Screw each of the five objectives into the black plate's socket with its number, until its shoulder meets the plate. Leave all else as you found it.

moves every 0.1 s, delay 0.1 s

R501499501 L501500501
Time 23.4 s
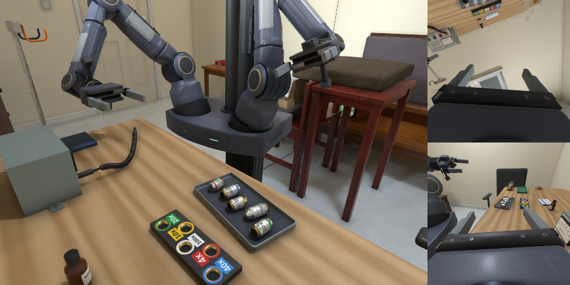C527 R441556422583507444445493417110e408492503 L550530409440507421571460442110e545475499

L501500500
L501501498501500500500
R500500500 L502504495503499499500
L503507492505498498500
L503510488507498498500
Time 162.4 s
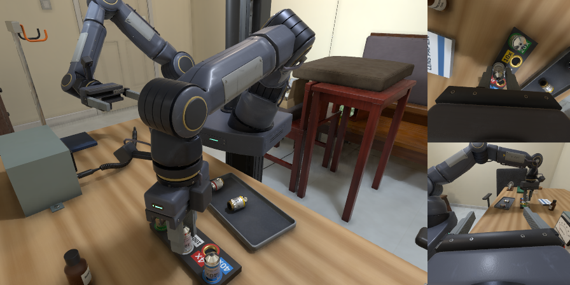C527 R441556421583507444445493417110e408492503 L487586329500600500530500595029e536514389

L501499501500439500500
L501499501500444500490
L501499501500465500500
L500499501500486500500
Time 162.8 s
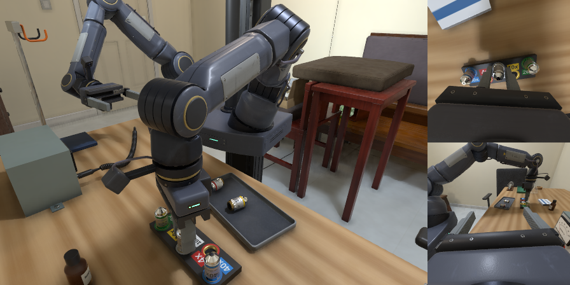C527 R441556421583507444445493417110e408492503 L487587329500600500450500586029e533512391

hold
L500499501
hold
L500499501500505500496
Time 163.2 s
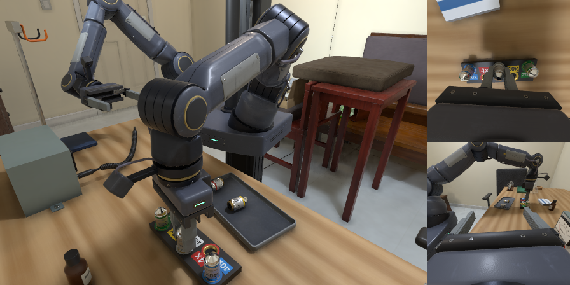C527 R441556421583507444445493417110e408492503 L487586329500600500445500584023e533512391

L500499501500525500500
L500499501500547500500
L500499501500559500500
L500499501500562500500
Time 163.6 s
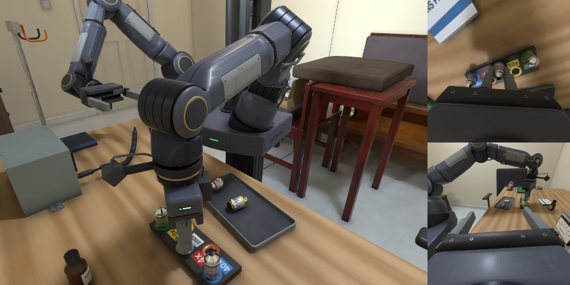C527 R441556421583507444445493417110e408492503 L487586329500600500488500599022e534513390

L500499501500562500500
L500499501500561500500
L500499502500561500500
L500499502500562500500
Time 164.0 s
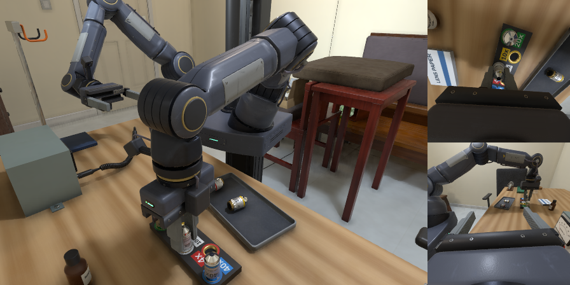C527 R441556421583507444445493417110e408492503 L487586329500600500570500571022e536515389

L500499502500561500500
L500499502500562500500
L500499502500561500500
L500499502500562500500
